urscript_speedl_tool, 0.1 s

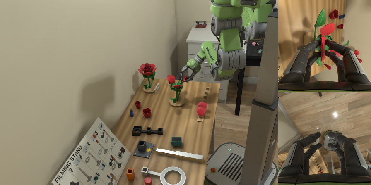R 674 832 1732, 0 100 0, 83 0 -56, 18, tips 18 -17 147, 18 17 147, -18 17 147, -18 -17 147. L 175 888 1396, -64 77 -5, -75 -61 27, 0, tips 18 7 145, 18 -7 146, -18 -7 146, -18 6 146. Base. Camera 1094, -8 56 82, 99 14 0

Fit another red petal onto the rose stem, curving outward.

speedl(in_tool([0.000, 0.000, 0.000, 0.00, 0.00, 0.00]), a=5) # right
rq_move(218) # right
set_thumb([0.000, 0.000, 0.000]) # right
set_index([0.000, 0.000, 0.000]) # right
set_middle([0.000, 0.000, 0.000]) # right
set_ring([0.000, 0.000, 0.000]) # right
speedl(in_tool([-0.006, -0.006, 0.009, 0.00, 0.00, 0.00]), a=5) # left
rq_move(255) # left
set_thumb([0.000, 0.000, 0.000]) # left
set_index([0.000, 0.000, 0.000]) # left
set_middle([0.000, 0.000, 0.000]) # left
set_ring([0.000, 0.000, 0.000]) # left
set_base([0.000, 0.000, 0.00])
